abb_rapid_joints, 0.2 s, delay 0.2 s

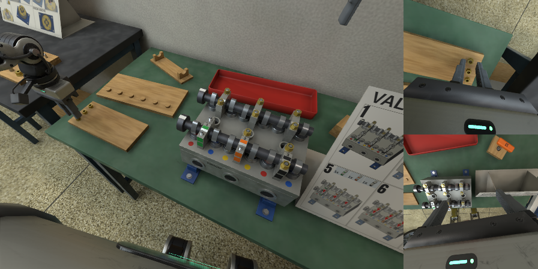R joints 128 33 -109 82 -59 98 -134, 468 -178 358, 0 0 -100, 0 -100 0, 110. L joints 77 79 -94 83 -90 73 -6, 397 517 48, 0 0 -100, 16 99 0, 25. Torso joints 387. Base. Head 14 53. Camera 112 19 471, 58 15 -80, 25 -97 0
T_ROB_R: MoveAbsJ [128.4,33.1,-108.8,81.9,-59.4,98.1,-134.4], vmax, fine, tool0;
T_ROB_R: g_MoveTo 110.0;
T_ROB_L: MoveAbsJ [77.0,79.5,-94.4,82.5,-90.3,72.8,-6.0], vmax, fine, tool0;
T_ROB_L: g_MoveTo 24.5;
Set_torso [386.8];
Set_base [0.0,0.0,0.0];
Set_head [14.5,53.4];

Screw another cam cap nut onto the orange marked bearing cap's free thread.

T_ROB_L: MoveAbsJ [74.9,78.4,-95.1,81.4,-90.2,69.9,-6.0], vmax, fine, tool0;
